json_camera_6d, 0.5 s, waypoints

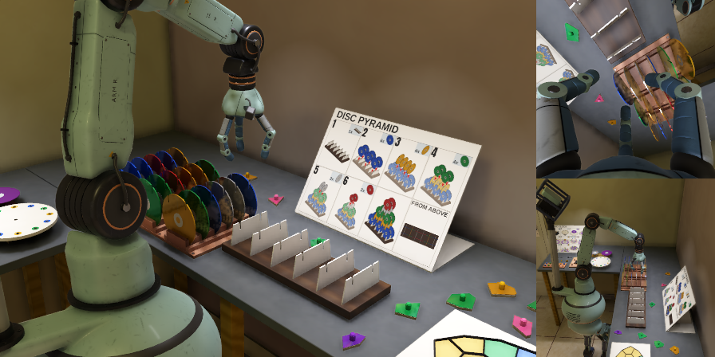R -57 -64 1366, 0 93 38, -95 -11 28, 69, tips 0 -49 146, 34 20 147, -34 20 147. Base. Camera 687, 1 -92 -38
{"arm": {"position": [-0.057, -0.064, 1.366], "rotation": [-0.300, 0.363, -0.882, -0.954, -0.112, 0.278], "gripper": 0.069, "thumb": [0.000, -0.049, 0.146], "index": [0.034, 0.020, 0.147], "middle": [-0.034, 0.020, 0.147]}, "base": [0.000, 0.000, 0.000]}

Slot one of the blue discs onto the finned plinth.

{"arm": {"position": [-0.077, -0.061, 1.372], "rotation": [-0.639, 0.290, -0.712, -0.769, -0.239, 0.593], "gripper": 0.028, "thumb": [0.000, -0.027, 0.147], "index": [0.015, 0.009, 0.147], "middle": [-0.015, 0.009, 0.147]}, "base": [0.000, 0.000, 0.000]}
